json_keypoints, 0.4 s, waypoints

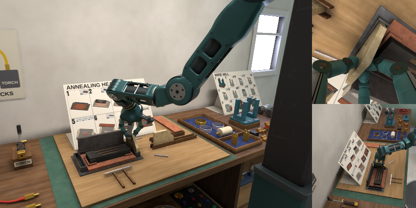R 505 152 887, 20 0 -98, -3 100 -1, 7, tips 0 -18 151, 7 4 148, -7 4 149. Base. Camera -322 524 1320, 82 -49 -30, -51 -86 3
{"arm": {"points": [481.0, 152.3, 1004.3, 505.2, 138.9, 886.8, 504.5, 165.4, 886.6], "thumb": [0.0, -18.4, 151.5], "index": [7.4, 4.3, 148.3], "middle": [-6.8, 3.9, 148.6]}, "base": [0.0, 0.0, 0.000]}

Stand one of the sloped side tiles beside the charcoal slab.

{"arm": {"points": [481.3, 152.7, 1003.2, 505.7, 137.2, 885.7, 504.8, 167.6, 885.4], "thumb": [0.0, -20.6, 151.8], "index": [9.6, 5.4, 148.3], "middle": [-8.9, 5.0, 148.8]}, "base": [-0.2, 0.0, 0.000]}
